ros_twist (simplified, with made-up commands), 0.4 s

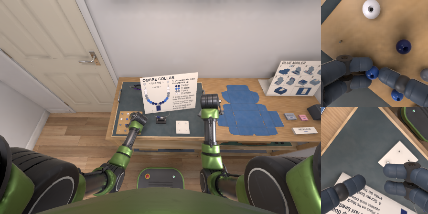R 480 -273 1028, -1 0 -100, -74 67 0, 20, tips 0 -19 129, 12 18 131, -12 18 131. L 485 181 818, 1 0 -100, 75 67 1, 6, tips 0 13 129, 12 -11 131, -12 -10 131. Base. Camera 99 0 1769, 50 1 -87, 1 -100 0

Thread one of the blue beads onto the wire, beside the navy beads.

right_twist: {linear: {x: 0.000, y: 0.000, z: 0.000}, angular: {x: 0.00, y: 0.00, z: 0.00}}
right_gripper: {position: 0.020}
right_thumb: {thumb_x: 0.000, thumb_y: 0.000, thumb_z: 0.000}
right_index: {index_x: 0.000, index_y: 0.000, index_z: 0.000}
right_middle: {middle_x: 0.000, middle_y: 0.000, middle_z: 0.000}
left_twist: {linear: {x: 0.000, y: 0.000, z: 0.000}, angular: {x: 0.00, y: 0.00, z: 0.00}}
left_gripper: {position: 0.000}
left_thumb: {thumb_x: 0.000, thumb_y: -0.013, thumb_z: -0.007}
left_index: {index_x: 0.000, index_y: 0.007, index_z: -0.004}
left_middle: {middle_x: 0.000, middle_y: 0.006, middle_z: -0.004}
cmd_vel: {linear: {x: 0.000, y: 0.000}, angular: {z: 0.000}}
